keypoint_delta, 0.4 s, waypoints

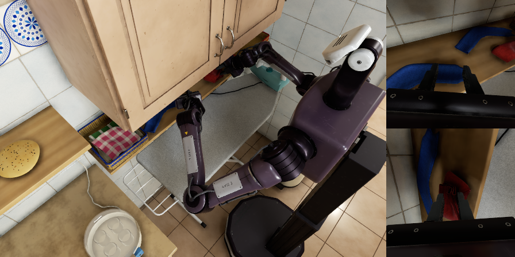R 127 961 1058, -53 73 43, 63 68 -38, 24. L -60 911 849, -26 50 83, 96 0 29, 44. Base. Camera 2140, -1 81 58, 100 2 0

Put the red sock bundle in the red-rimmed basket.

R536500470490485505491489514 L500500500 B500500500
